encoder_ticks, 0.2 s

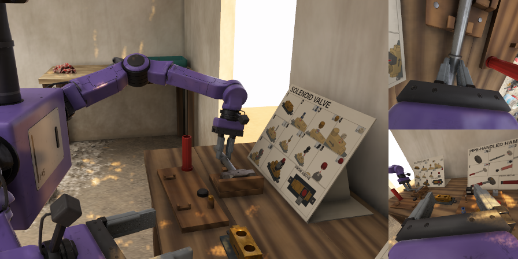R joints 22 8 -123 129 31 129 -79, 431 -413 1030, 86 50 -7, 50 -87 -2, 94. L joints 115 33 46 62 110 97 -95, 598 260 865, -16 -25 -96, -97 -16 20, 21. Torso joints 628. Base. Camera 456 -832 1329, 4 95 -32, 100 -4 0
2294,2142,647,3513,2399,3514,1147,94,3356,2421,2572,2759,3304,3151,967,21,628,0,0,2048

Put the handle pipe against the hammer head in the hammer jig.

2294,2142,648,3512,2399,3515,1147,94,3354,2412,2578,2759,3307,3148,977,0,628,0,0,2048
